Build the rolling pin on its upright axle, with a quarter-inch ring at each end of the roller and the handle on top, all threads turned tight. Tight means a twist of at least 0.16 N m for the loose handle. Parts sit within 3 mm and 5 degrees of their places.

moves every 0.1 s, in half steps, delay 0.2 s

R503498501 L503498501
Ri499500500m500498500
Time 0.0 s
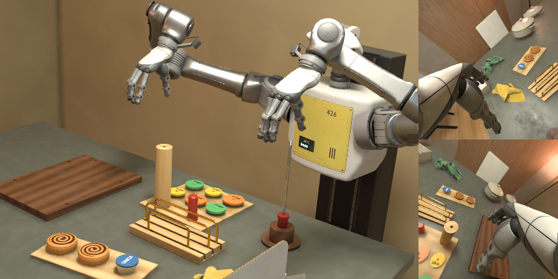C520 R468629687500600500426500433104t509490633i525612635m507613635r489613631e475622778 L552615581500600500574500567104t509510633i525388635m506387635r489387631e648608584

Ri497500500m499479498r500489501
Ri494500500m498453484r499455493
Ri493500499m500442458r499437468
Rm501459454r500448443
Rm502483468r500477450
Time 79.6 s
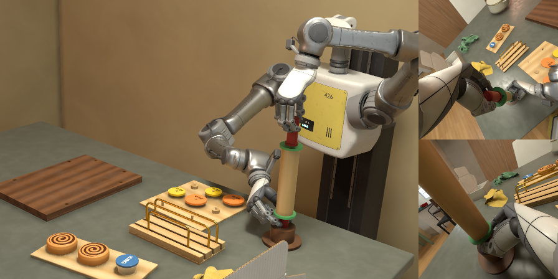C520 R563694622564547439430503428014t515528634i517566636m507549568r489547560e519681753 L564623622528594520575466556024t515469634i525429635m506429635r489433631e655579650

Rt500515496 L501498511502612499500t500487496e469524481
Rt500515496 L502498510502612499500t500487496e462522485
Rt500515496 L503498512502614499500t500487497e456522488
Rt500516496 L505498511499612498500t500487497e453520489
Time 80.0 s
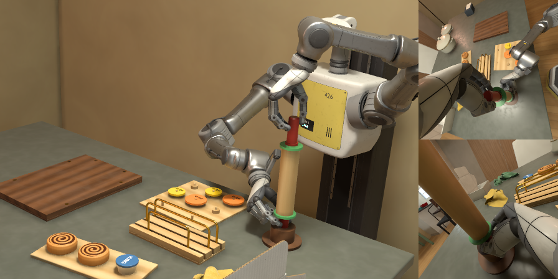C520 R563694622564547439430503428014t515527634i517566636m507549568r489547560e519681753 L564623622534594493592466482024t515469634i525429635m506429635r489433631e651584646

Rt500516496 L504498509499612498500t500487497e452518492
Rt500515496 L506498508501614497500t500487496e451518495
Rt500515496 L508498507501614497500t500487496e454516496
Rt500515496 L509498505499612498500t500487496e458514496
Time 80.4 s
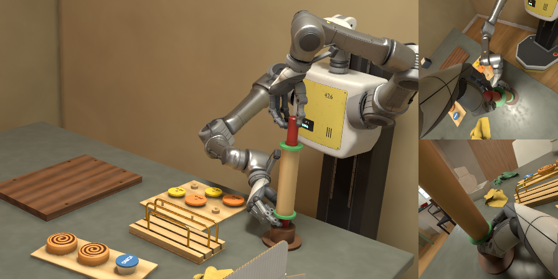C520 R563694622564547439430503428014t515528634i517566636m507549568r489547560e519681753 L564623622517594470548466419024t515469634i525429635m506429635r489433631e644588644

Rt500516496 L508498503496612497500t499487497e463514497
Rt500516496 L507498501496612497500t499487497e470494507
Rt500515496 L507498501498612496500t499487497e479464526
Rt500515496 L507498501499606498500t499487497m500505499e489454532
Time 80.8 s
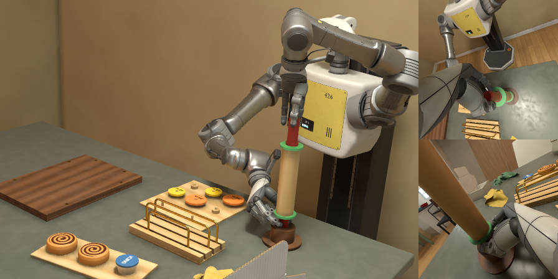C520 R563694622564547439430503428014t515528634i517566636m507549568r489547560e519681753 L565623623489594467473465410024t515469634i525429635m506429635r489433631e638590643

Rt500515496 L506498499497596499500t499487497i500506499e494466525
Rt500515496 L505498497497578499500t499487496e498480514
Rt500515496 L502498499497558499500t499487496
Rt500516496 L500498500497534499500t499487496e496498502
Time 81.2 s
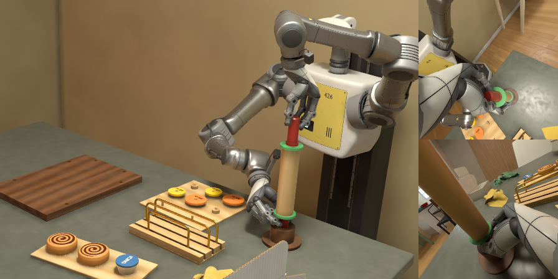C520 R563694622564547439430503428014t515528634i517566636m507549568r489547560e519681753 L565623623470594483419466453024t515469634i525429635m506429635r489433631e637583648

Rt500515496 Lt499488497
Rt500515496 Lt499488497
Rt500515496 Lt499488497
Rt500515496 Lt499489497
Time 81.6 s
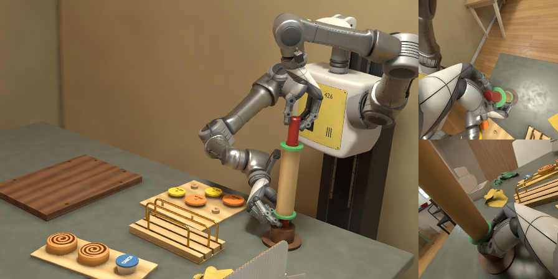C520 R563694622564547439430503428014t515528634i517566636m507549568r489547560e519681753 L565623622468594490410466471024t515469634i525429635m506429636r489433631e638581649

Rt500515496 Lt499495499i499503499m500502499
Rt500515496 Lt500501500i500499500m500499500
Rt500515496 L502498504499488503500r500499500
Rt500515496 L503498505498470501500i500499500m500499500
Rt500515496 L503498507500448500500t500501500i500499500m500498500r500498500e490494507
Rt500515496 L502498510500426500500t500501500i500498500m500497500r500497500e489492510
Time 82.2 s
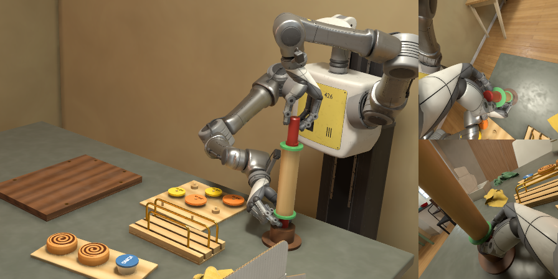C520 R563694622564547439430503428014t515528634i517566636m507549568r489547560e519681753 L565623622468594488412466468027t515471634i525428635m506428636r489433631e638581649

Rt500515496 L501498511500410500500t499505500i500494500m500494500r500493500e493492508
Rt500515496 L499498512500398500500t499507500i500494500m500494500r500489500e497490508
Rt500516496 L499498512500392500500e503490507
Rt500515496 L497498512501390502500e509488509
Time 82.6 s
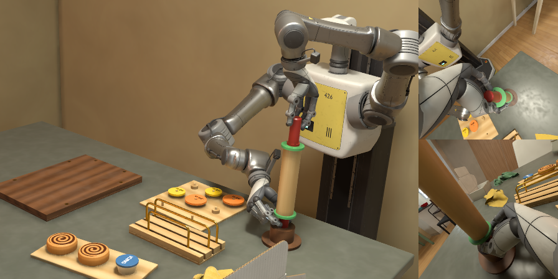C520 R563694622564547439430503428014t515528634i517566636m507549568r489547560e519681753 L566623623478594473439466429032t515473634i525425635m506425636r489429631e637579651

Rt500515496 L495498509501390502500r500498500e513486509
Rt500515496 L493498508500390500500e519494502
Rt500515496 L492498506500392500500e524504495
Rt500515496 L493498503499392503500e530506493
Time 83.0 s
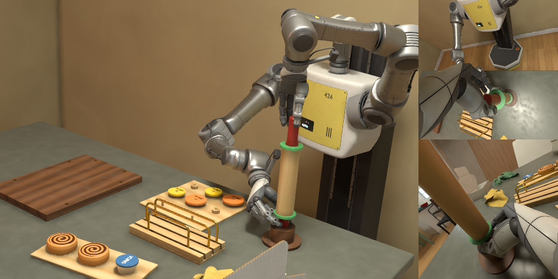C520 R563694622564547439430503428014t515528634i517566636m507549568r489547560e519681753 L566623624504594466510465407042t514478634i525421635m506420636r489420631e640576653

Rt500515496 L492498502499392503500
Rt500515496 L492498502498390501500e527496501
Rt500515496 L491498500498390501500
Rt500515496 L493498494498390501500e520494506
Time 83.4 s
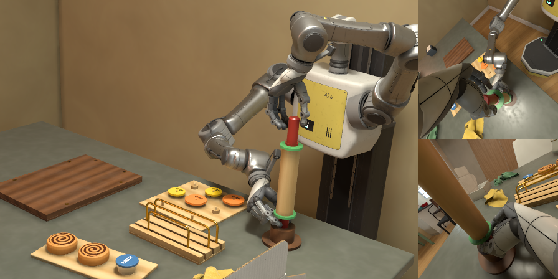C520 R563694622564547439430503428014t515528634i517566636m507549568r489547560e519681753 L565624625528594479574465443042t514479634i525421635m506420636r489420631e647575653

Rt500515496 L495498494498392501500
Rt500515496 L497498493498392501500e508492507
Rt500515496 L497498493498390501500e505498502
Rt500515496 L500500491498390501500e498498501
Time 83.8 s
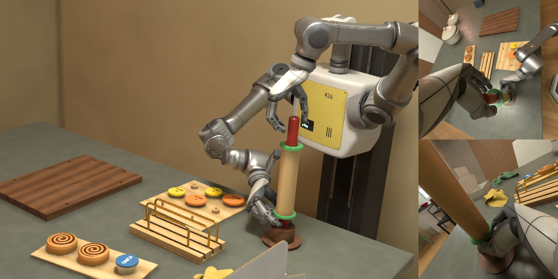C520 R563694622564547439430503428014t515528634i517566636m507549568r489547560e519681753 L564624624535593507592464515042t514479634i525421635m506420636r489420631e651573654

Rt500515496 L503498492497398499500e492498502
Rt500515496 L502498495497408499500
Rt500515496 L502498495497426499500e483504497
Rt500515496 L501498497497446499500
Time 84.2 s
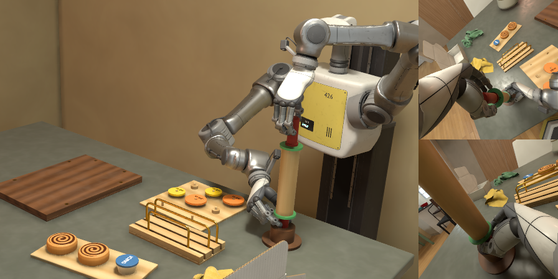C520 R563694622564547439430503428014t515528634i517566636m507549568r489547560e519681753 L563624623520593529554464576042t514479634i525421635m506420636r489420631e652572655

Rt500515496 L504500498500468500500
Rt500515496 L501498502500486500500
Rt500515496 L502496504
Rt500515496
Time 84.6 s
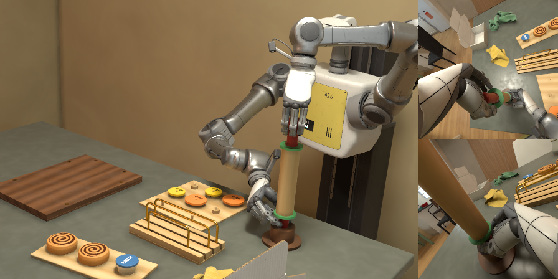C520 R563694622564547439430503428014t515528634i517566636m507549568r489547560e519681753 L563624622506594534517465592042t514479634i525421635m506420636r489420631e651572656

Rt500516496i503486495 Lt500499500i500501500m500501500
Rt501525492i504477491 Lt501495500i500504500m500505500r500504500
Rt502530490i505472488 Li500505500m500506500
Rt502530490 L500498504498500501500t501495500i500505500m500506500r500504500
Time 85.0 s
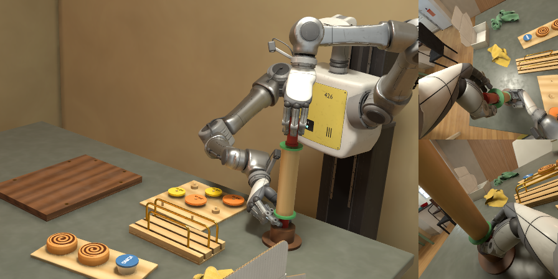C520 R563694622564547439430503428013t515528634i517566636m507549568r489547560e519681753 L563624622506594535516465592041t514478634i525421635m506421636r489420631e650572656

Rt502531490i505471488 Lt501496500i500505500m500506500r500504500
R502498504t502531489 Lt501496500i500505500m500506500r500504500
R502500504t502531489 Lt500499500i500505500m500501499r500504500
R501502502t502530490i504471487 Lt500501500i500505500r500504500
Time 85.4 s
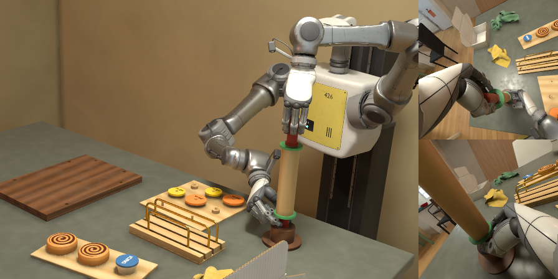C520 R563694622564547439430503428012t515529634i518566636m507549568r489547560e519681753 L563624622505594534516466593028t515473634i525428635m506428636r489426631e651572656

R499504503t502529490 Li500505500r500504500
R499506503t502529490 Li500505500r500504500
R499510503t502530490 Li499505500r500504500
Rt502530490 Li499506500r500504500
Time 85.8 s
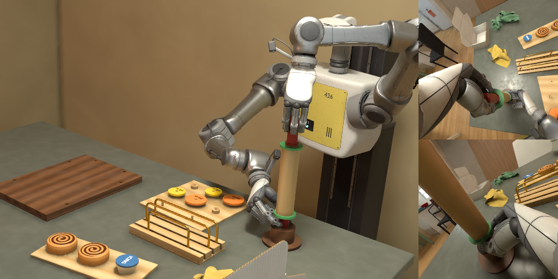C520 R563694622564546439430503428012t515529634i517566636m507549568r489547560e519681753 L563624622505594534516466593026t515473634i525434636m506428635r489431631e651572656

R500512504t502530490 Li500506500m501500500r500504500
Rt502530489 Lt501492499i500503499m500501500r500504500
R499512503t502530489 Lt501484497i499506497m500504499r500504500
Rt502530489 Lt502483496i498506497m500505499
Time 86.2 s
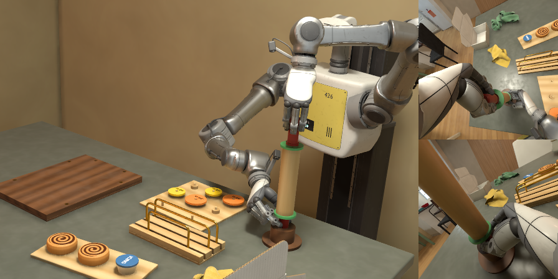C520 R563694622565546439430503428012t515529634i517566636m507549568r489547560e520682753 L563624622505594534516466593023t515473634i525441636m507428635r489436631e651572656

Rt502530490 Lt501485496i498508497m500507498
Rt502530490 Lt501483495i499508497m500509497r500502500
Rt502530490 Lt501482494
Rt502530490 Lt501480494i499508497m500511497r500504499
Rt502530490 Lt501480494
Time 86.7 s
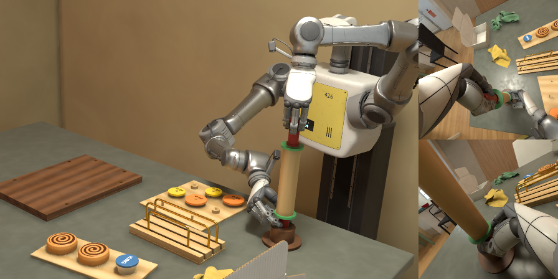C520 R563694622565546439430503428012t515529634i517566636m507549568r489547560e520682753 L563624622505594534516466593015t516467634i524445634m507428635r489438632e651572656

Rt502530489 Lt501480493m499512496
Rt502530489 Lt501478493m499513496r500505499
Rt502530489 Lt501478492
Rt502530490 L500500500t501478492
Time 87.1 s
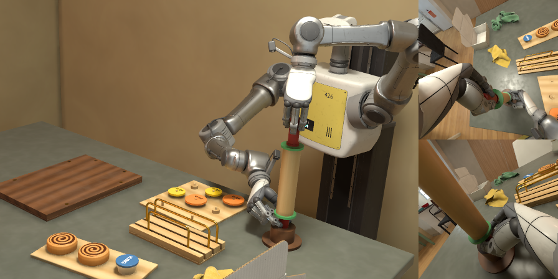C520 R563694622565546439431503428012t515529634i517566636m507549568r489547560e520682753 L563624622506594533516466593013t516466634i524447633m506428635r488438632e650572656

Rt502530490 Lt500478492m500513495
Rt502530490 Lt500477492m500514495r501505498
Rt502530490 Lt500475491i499506498
Rt502530490 Lt500473490m500515495
Rt502530490 L499500503502504499500t500473490
Rt502530490 L499500503502516499500t500473490m500515494
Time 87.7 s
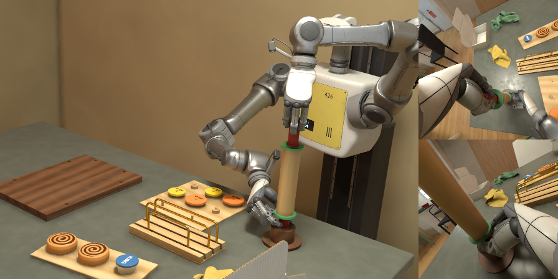C520 R563694622565546439431503428012t515529634i517566636m507549568r489547560e520682753 L563624622506594533516466593012t516466634i524447633m506428636r488439632e650572656

Rt502530489 L498500505502532499500t500474490i498504498r500506498
Rt502530489 L499500507503550501500t500474490m500516494
Rt502530489 L497500508503570501500t500474490
Rt502530490 L498500510502588499500t499474490e508524480
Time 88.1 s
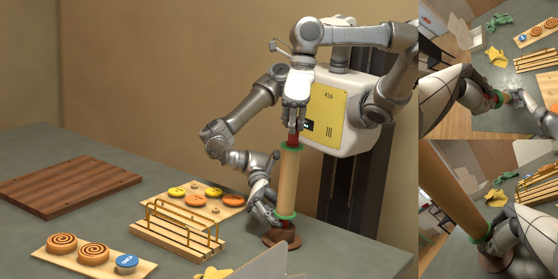C520 R563694622565546439430503428012t515529634i517566636m507549568r489547560e520682753 L562624622510594532527466590011t516466634i524448633m506428636r488439632e651573655

Rt502530490 L501500511502600499500t499474490e504524480
Rt502530490 L503500512503606501500t499474490r501506497e501528479
Rt502530490 L505500511503608501500t499474490e494528478
Rt501530490 L505500511502606499500t498474490e486526480
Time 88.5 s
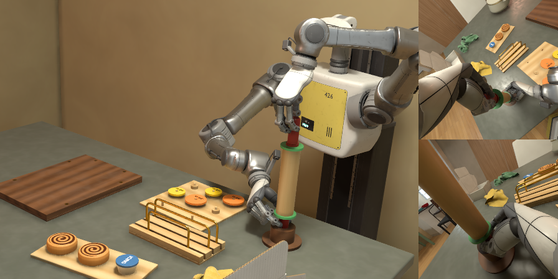C520 R563694622565546439430503428012t515529634i517566636m507549568r489547560e520682753 L563624623528594520574465558011t516465634i524448633m507428636r488439632e653577651

Rt501530490 L507500510502606499500t498474490i500504498e478526482
Rt501530490 L508500507502608499500t498475490e473524484
R501512502t501530490 L510500506501608497500t498475490i499503499e466522485
Rt501530490 L511500504501606497500t497475490i499501499m499516493r501507497e461520488
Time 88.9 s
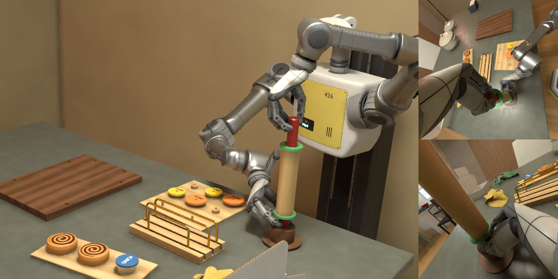C520 R563694622565546439430503428012t515529634i517566636m507549568r489547560e520682753 L564624624534594495593466488011t516465634i524448633m507428636r488439632e652583647

Rt501530489 L510500502501602497500t497475490m499517493e460518490
Rt501530490 L509500500501590497500t497475490i500502499e462514494
Rt501530490 L506500499500576496500t497476491e464512495
Rt501530490 L506500499500562496500t496476491
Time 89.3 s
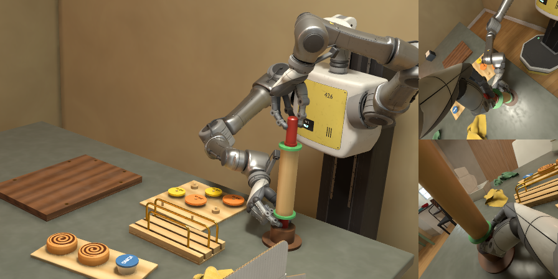C520 R563694622565546439430503428012t515529634i517566636m507549568r489547560e520682753 L566624624520594472558466426011t516465633i524447633m506428636r488439632e647587644

Rt501530490 L504500500499550498500t496476491i499501500
Rt501530490 L503500501499542498500t496476491r501508497
Rt501530490 L502500499498538496500t496476491
Rt501530490 L502500499498534496500t495476491e482500504
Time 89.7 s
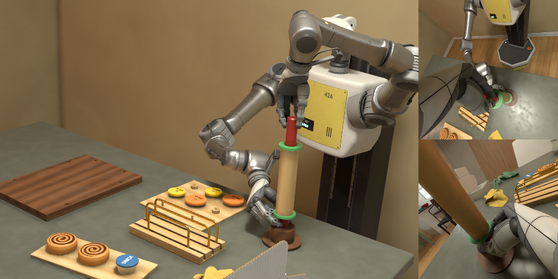C520 R563694622565546439430503428012t515529634i517566636m507549568r489547560e520682753 L566624623505594467517466407011t516465633i524448633m506428636r488439632e643589643

Rt501530490 L502500499499534498500t495476491
Rt501530489 L504500498497536499500t495476491
Rt501530490 L501500497497536499500t495476491r501508496
Rt501530489 L501500497499534498500t494476491i500501500
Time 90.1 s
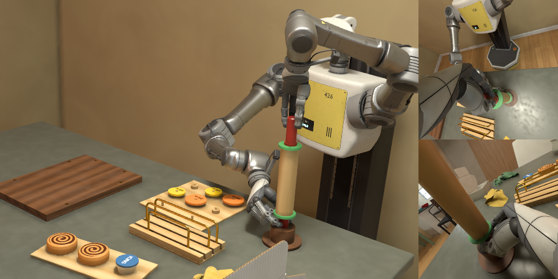C520 R563694622565546439430503428012t515529634i517566636m507549568r489547560e520682753 L567624623496594466491466406011t516465633i524447633m506428636r488439632e640590643

Rt501530489 L501500497499534498500t494476491
Rt501530489 L502500499497536499500t494476491e489500501
Rt501530489 L502500499497536499500t493476490e492492506
Rt501530489 L502500499497536499500t493476490e492484511
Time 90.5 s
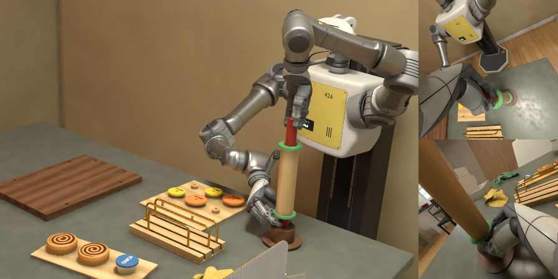C520 R563694622564546439430503428012t515529634i517566636m507549568r489547560e520682753 L567624622488594469467466412011t516465633i524447634m506428635r487440632e639591642

Rt501530489 L499500498497536499500t493477491m500518492r502508496e491482513
Rt501530489 L499500498497536499500t492477491e491482513
Rt501530489 L499500498497536499500t492478491e493484512
Rt501530489 L499500498498536501500t492478491e494486510
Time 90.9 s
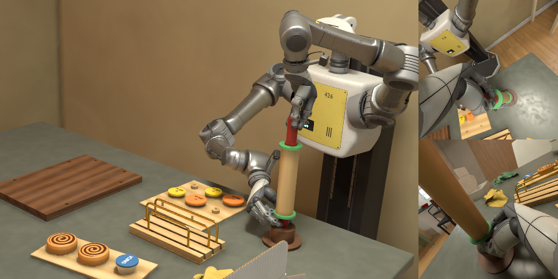C520 R563694622564546439430503429013t515528634i517565635m507549568r489547560e520682753 L567624621480594473445466423011t516464633i524447634m505427635r487440632e638588644

Rt501531490 L499500498498532501500t491478491
Rt501530490 L500500500497520499500t491478492e494496505
Rt501530489 Lt491478492
Rt501530489 Lt490479492
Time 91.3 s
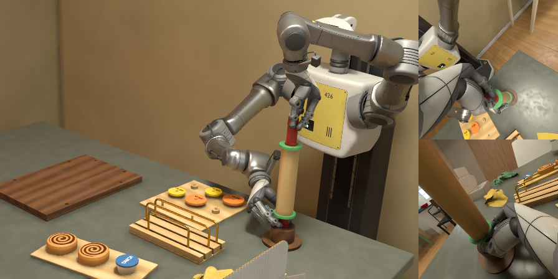C520 R563695622564546439430503429012t515528634i517565635m507549568r489547560e520682753 L566624621473594479429466439011t516464633i524447634m505427635r487440632e638585646

Rt501530489 Lt490478491
R500510504t500520494i503481493 Lt495486495m501513495r501505498
R500508504t500505499i501495499 Lt498497499i500501500m500503499r500501499
Rt500499500i500501500 Lt500501500i500499500m500499500r500499500
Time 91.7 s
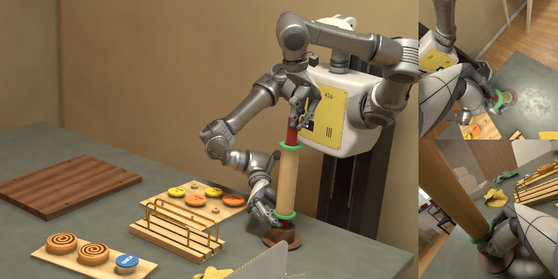C520 R563695622564546439430503429012t515528634i517565635m507549568r489547560e520682752 L566624621473594480427466441011t516464633i524447634m505427635r487440632e637584647

R500506504
R499504503501498502500t500498500 Li500498500m500499500r500499500
R499502503i500500499 Lt500501500i500497500m500499500r500498500
R500500504t499495500i499502499 L499496503498498501500t500503500i500494501m500496500r500496500
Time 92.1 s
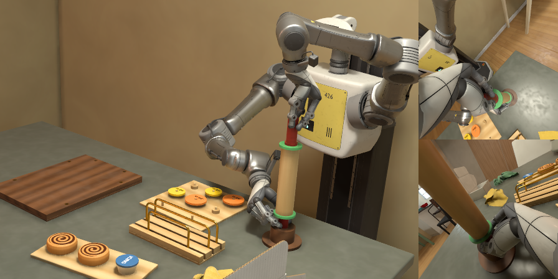C520 R563695622565546439430503429014t515528634i517568636m507549568r489547560e520682753 L566624621473594479426466442014t516466633i524447634m505426635r487439632e637584647

R500498504t499492500i500509499m500498503r500498504 L499486503498492501500t499508500i501487501m500492500r500491500e490490507
Rt498488500i500514500m500497505r500499505 L500472504500484500500t498512501i501481501m501490500r501484500e485480516
R500496504t498485500i500513500m500499508r500499506 L501456506500474500500t498512501i500476500m501490500r502481499e479470526
Rt497483500i500511501m500500507r500499506 L501448506500468500500t498511500i500480500m501490500r502488500e474464534
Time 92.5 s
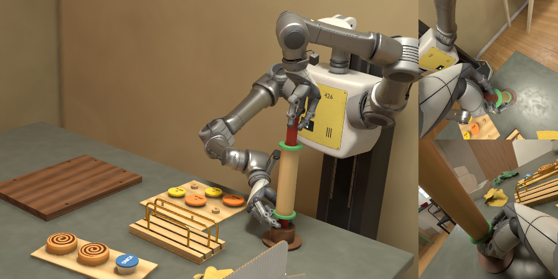C520 R563695622565547440430503428021t514523633i516574635m507547570r489545562e519681753 L566623620474594478429465439027t515471633i525437634m505419635r487432632e637583648

R502494504i500507501m500501506r500499505 L500446504500468500500t498510500i500485500m500490500r501489500e468460540
Rt500499500i500504500m500501504r500499504 L498446505499468498500t498510500i500490501m500489500r500490500e464460546
R501494502t501505500r500499502 L498446505499466498500t499508500i500492501m500492500r500490500e458458551
R496494506t501506501 L498450505498468501500m500496500e451460556
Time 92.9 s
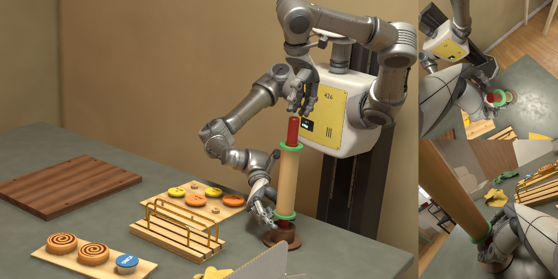C520 R563694622565547440431503428045t511506634i516588636m507547578r489544570e519681753 L566612621479594473444466424060t513485634i525413635m506406635r489413631e634576655

R486496518t501504500 L500460504498476501500m501500500r500498500e452470552
R472498529 L500470504498484501500m500502500e457482540
R459498539t500501500 L499484503m500503500e471494518
R450494548
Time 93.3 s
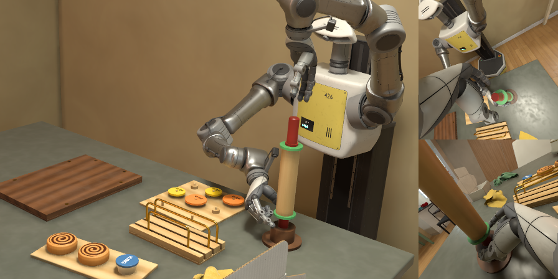C520 R561693624564547440430503428039t512513634i516588635m507547580r489543571e518681754 L566603621485594469461466414072t512491634i525407636m507401635r489406631e626567666

R446490554e459504553 L502500504499500498500m500503500
R443486556e458502556 Lm500503500
R444480555
R449478551 L502498504
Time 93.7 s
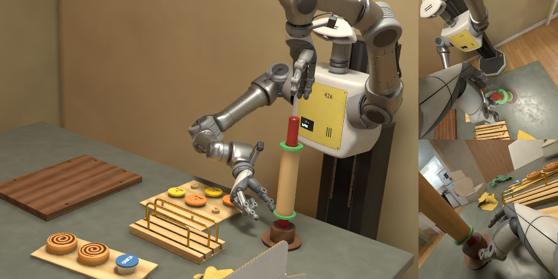C520 R550692634564547440430503428039t512513634i516588635m507547580r489543571e510682763 L566602621486594468463466414070t512492634i525406636m507405635r489406631e624565669

R462482540
R475488527
hold
R497498504
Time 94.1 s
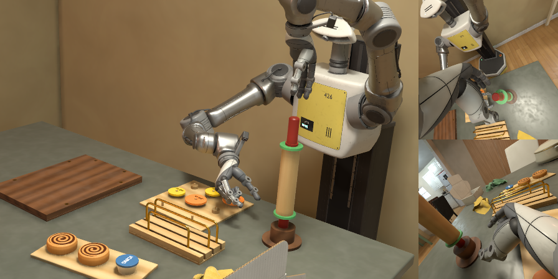C520 R540689644564547439430503428039t512513634i516588635m507547580r489543571e502680774 L566602621486594468463466414069t512492634i525406636m507406635r489406631e624565669

hold
hold
hold
hold
